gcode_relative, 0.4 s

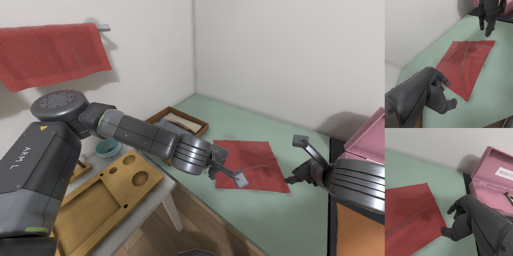R 438 -248 853, 17 24 -96, 72 -69 -4, 21, tips 15 22 125, 15 73 126, 7 43 75, -10 40 66, -21 39 59. L 414 -6 851, -2 -4 -100, -90 43 0, 22, tips 15 -21 124, 15 -72 125, 7 -43 74, -10 -40 66, -21 -39 60. Base. Head 12 32. Camera 171 17 1261, 73 17 -66, 20 -98 -4

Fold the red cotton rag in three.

T1 G91 G1 X24.7 Y0.6 Z4.0 A-2.5 B1.1 C15.1 S21.4
T2 G91 G1 X24.0 Y-4.5 Z4.4 A-1.5 B0.8 C9.7 S21.5
